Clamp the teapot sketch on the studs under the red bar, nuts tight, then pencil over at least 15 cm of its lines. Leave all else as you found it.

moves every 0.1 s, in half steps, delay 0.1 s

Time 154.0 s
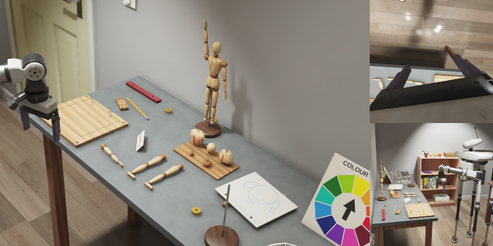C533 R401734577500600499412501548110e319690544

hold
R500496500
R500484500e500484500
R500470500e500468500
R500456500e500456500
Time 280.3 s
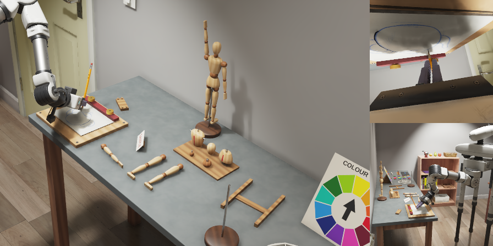C533 R418756664537556574410500545006e369663681

hold
R492504500
R484504501
R479504500
R479504500500500503500
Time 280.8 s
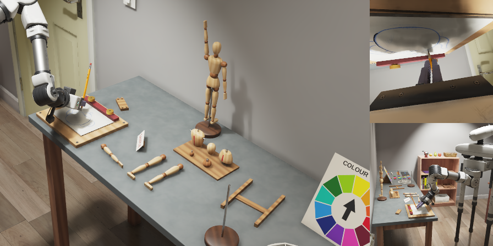C533 R417756664538556574411501545006e368663682

R479504497
R479504495
R481504493
R482504492
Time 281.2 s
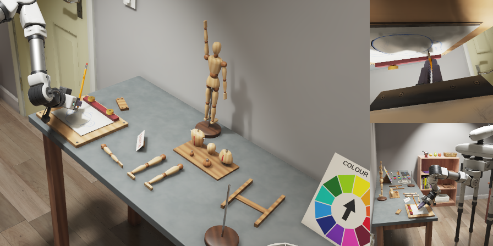C533 R413756663537556574411500545006e368663682

R482504489
R482504489
R484504488
R482504486
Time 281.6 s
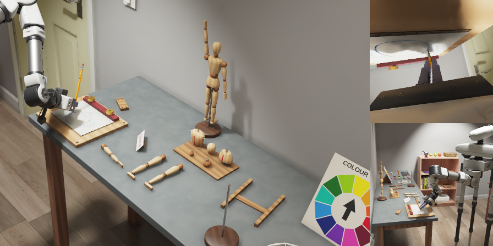C533 R410756662537556574411500545006e368663682

R484504485
R488504484
R488504484
R488504481
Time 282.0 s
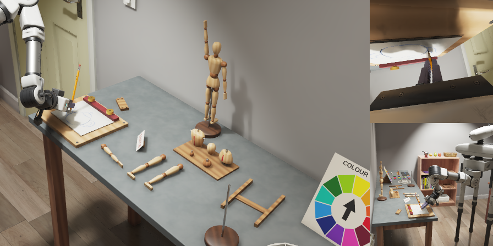C533 R408756659537556574411500545006e370665681

R490504480
R493504480
R493504480
R495504480
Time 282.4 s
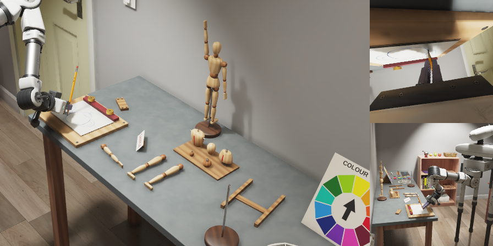C533 R406756656537556574411500545006e372666680

R497504479
R498504477
R500504479
R503504479
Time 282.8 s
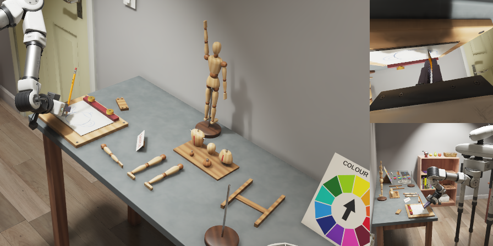C533 R406756652537556575411499545006e375668678

R507504481
R510504481
R511504482
R511504482
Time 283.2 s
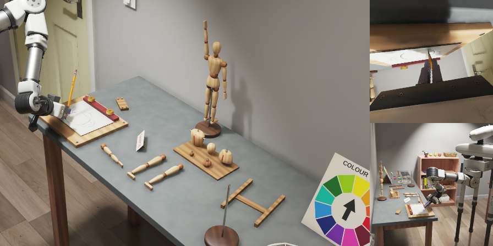C533 R407756649537556574411499545006e377669676

R514504482
R514504482e517494483
R514504485e520486474
R514504485e520484474
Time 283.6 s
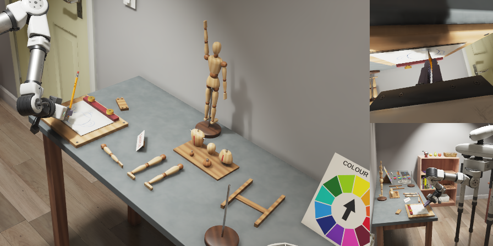C533 R409756646537556574411499545006e380668673

R516504485
R515502487
R510488491
R506474495
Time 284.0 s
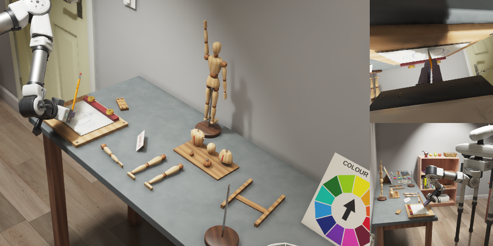C533 R412756643536556574411499545006e382667670

R501468499
R500474500
R499486501
hold
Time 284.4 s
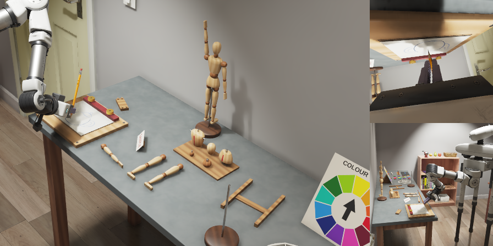C533 R412750643537557574411500545006e380663671

R500498500
hold
hold
hold
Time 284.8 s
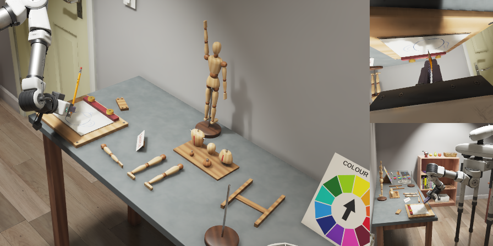C533 R412750643537556574411500545006e380662671

R500502500481480479500
R500502500465460458500
R500502503459450451500e474510528
R501502501459448451500
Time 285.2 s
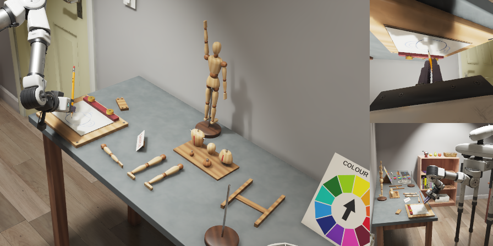C533 R412750643534562571406528521006e377666676

R505500503460446452500e474508525
R507498507461444454500e473500524
R511496512463444455500e467504529
R516496515463442458500e461524537
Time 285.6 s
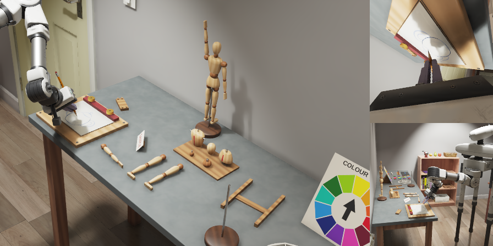C533 R414749644529570565422557473006e371667681

R521494521463440458500e458530537
R525492526464440460500e463504525
R529492530467438463500e466500522
R533488534468436464500e465516526
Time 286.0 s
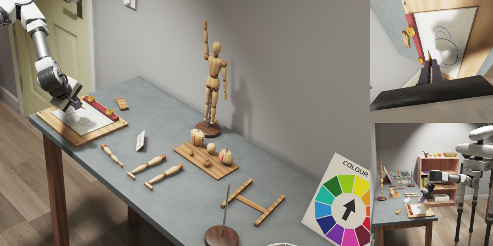C533 R419748650523578558462562431006e363670687

R537490539468434467500e468530524
R544490544468434467500e472534520
R550488547471432470500e476536519
R551488551472430472500
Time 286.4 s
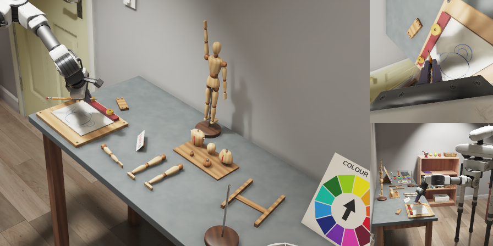C533 R429745660515587547522544413006e357677692

R554492554475430474500
R555492555476430476500
R558494556477428477500
R559498557479426479500
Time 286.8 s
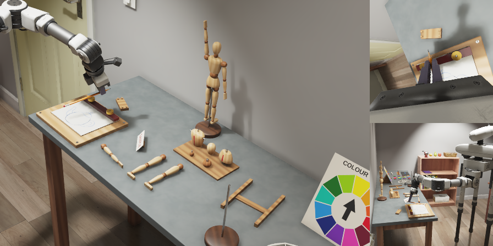C533 R439744670508592538565524428006e357684692

R558504558480424480500
R556510557481424482500
R554516554484424485500
R551524548484424488500
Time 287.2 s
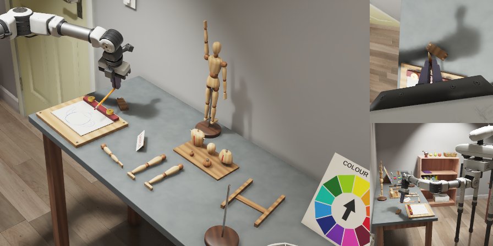C533 R451745682501596527596507472006e364690688

R546532542487422488500
R538542536488422489500
R528556526491422492500
R520566517492426494500
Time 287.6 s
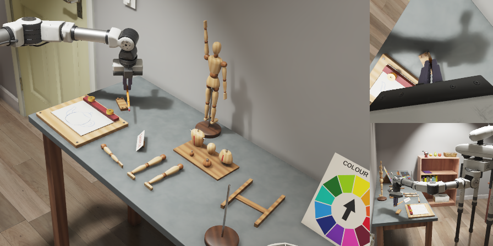C533 R459754690495599516596500529006e372696682

R511568509495446497500
R505558506499470499500
R501542501500488500500
R500526500
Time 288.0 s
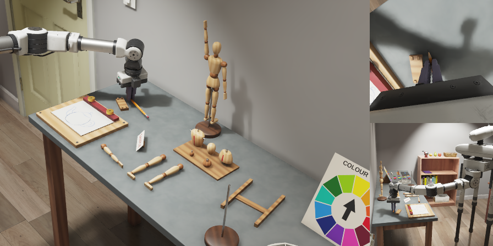C533 R461766691492599512584500554006e376702678

R501512499
R500504500
hold
hold
R500502500500500500500
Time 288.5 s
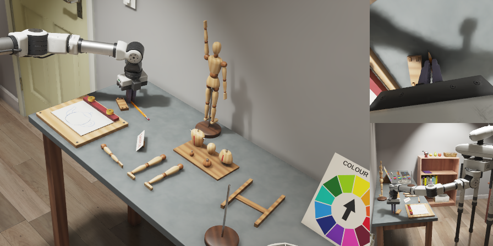C533 R461767691492599512584500554006e376702678

hold
hold
hold
R500500500
hold
hold
hold
R500500500500500500514
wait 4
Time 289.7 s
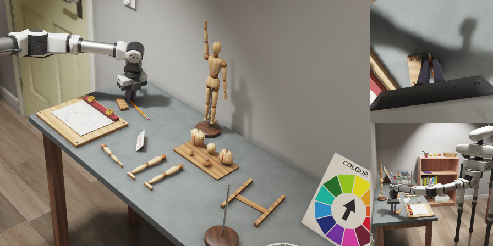C533 R461767691492599512584500554020e376702678

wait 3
R500498500
R500490500
R500478500500502500504
R500460500
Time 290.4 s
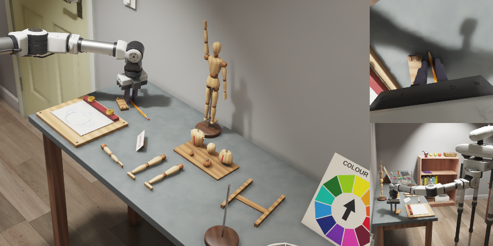C533 R461765691492599512585500553020e376701678

R500442500500500500512
R500424500
R500414500500500500509
R500414500
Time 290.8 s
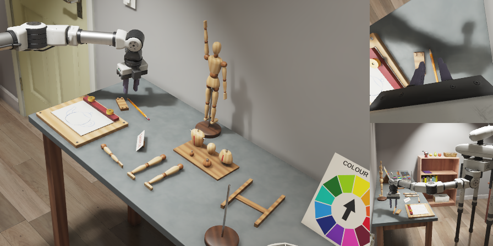C533 R461750691493599512585500553038e376694680

R500424500
R501444499
R501464501
R500484500
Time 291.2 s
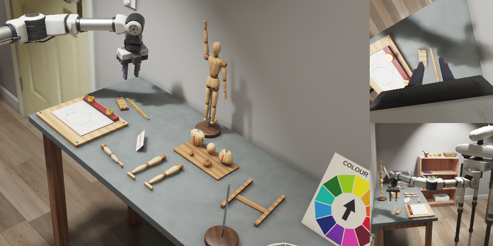C533 R461737691493599512585500553038e376688679

R500496500500500500503
hold
hold
R500500500
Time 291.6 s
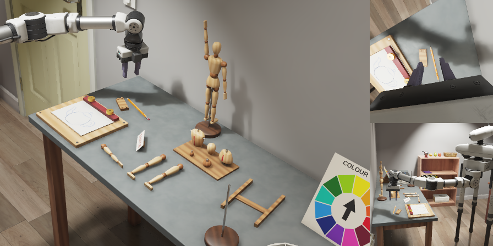C533 R461737691493599512585500553041e376687679

hold
hold
hold
hold
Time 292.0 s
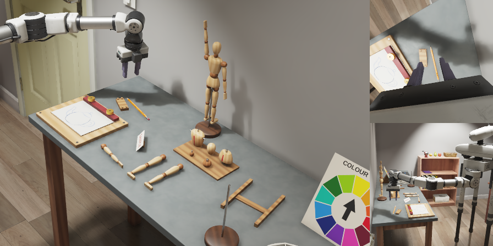C533 R461737691493599512585500553041e376687679

hold
hold
hold
hold
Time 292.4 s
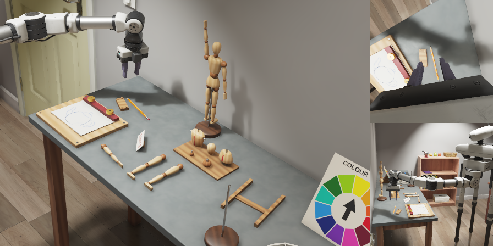C533 R461737691493599512585500553041e376687679

done
